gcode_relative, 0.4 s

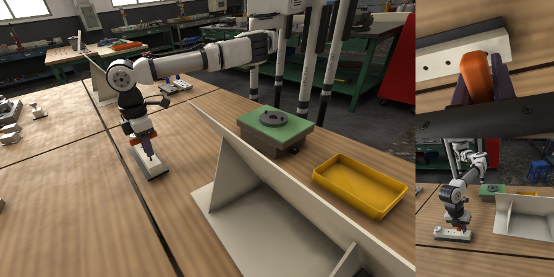R 898 71 83, 1 2 -100, 14 99 2, 17. Base. Camera 1045 574 429, -49 -66 -56, -75 65 -11

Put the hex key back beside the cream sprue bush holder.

G91 G1 X0.2 Y0.0 Z-0.7 A0.0 B0.0 C0.0 S34.0
